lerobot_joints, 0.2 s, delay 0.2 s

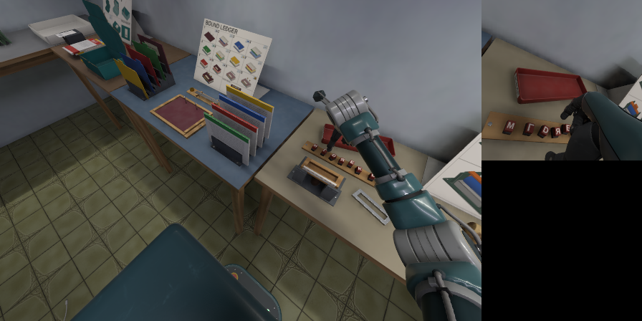R joints 64 7 -62 79 21 -100 75, 642 43 103, 0 0 -100, 92 -40 0, 37, tips 15 11 124, 15 83 125, 6 44 75, -10 40 66, -22 39 60. Torso joints 680. Base. Camera 111 45 572, 45 38 -81, 63 -77 0
{"j1.pos": 64.3, "j2.pos": 7.1, "j3.pos": -62.3, "j4.pos": 78.7, "j5.pos": 21.4, "j6.pos": -99.6, "j7.pos": 75.4, "grip.pos": 38, "thumb_x.pos": 15.2, "thumb_y.pos": 11.2, "thumb_z.pos": 124.3, "index_x.pos": 15.3, "index_y.pos": 82.5, "index_z.pos": 125.1, "middle_x.pos": 5.9, "middle_y.pos": 43.5, "middle_z.pos": 74.5, "ring_x.pos": -10.1, "ring_y.pos": 40.5, "ring_z.pos": 66.0, "little_x.pos": -21.6, "little_y.pos": 39.4, "little_z.pos": 59.8, "t1.pos": 679.6, "forward.pos": 0.0, "left.pos": 0.0, "turn_left.pos": 0.0}

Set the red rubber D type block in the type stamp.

{"j1.pos": 62.2, "j2.pos": 7.5, "j3.pos": -63.1, "j4.pos": 75.3, "j5.pos": 20.2, "j6.pos": -94.1, "j7.pos": 74.3, "grip.pos": 28, "thumb_x.pos": 15.2, "thumb_y.pos": 18.7, "thumb_z.pos": 124.3, "index_x.pos": 15.3, "index_y.pos": 75.1, "index_z.pos": 125.1, "middle_x.pos": 5.9, "middle_y.pos": 43.5, "middle_z.pos": 75.0, "ring_x.pos": -10.2, "ring_y.pos": 40.9, "ring_z.pos": 66.0, "little_x.pos": -21.3, "little_y.pos": 39.4, "little_z.pos": 60.2, "t1.pos": 679.6, "forward.pos": 0.0, "left.pos": 0.0, "turn_left.pos": 0.0}
